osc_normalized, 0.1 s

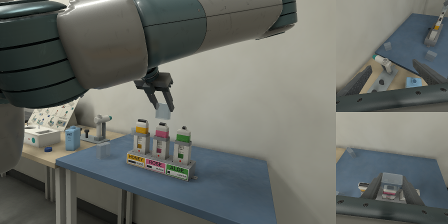R 601 -191 1042, 72 -5 -69, -7 -100 -1, 57. L 695 367 1035, 44 -63 -64, -82 -57 0, 128. Base. Camera -88 -473 1130, 92 35 -14, 37 -93 7

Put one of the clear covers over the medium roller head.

[-0.003, 0.000, -0.012, -0.007, 0.004, 0.001, 0.16, 0.000, 0.000, 0.000, 0.000, 0.000, 0.000, -1.00, 0.000, 0.000, 0.000]
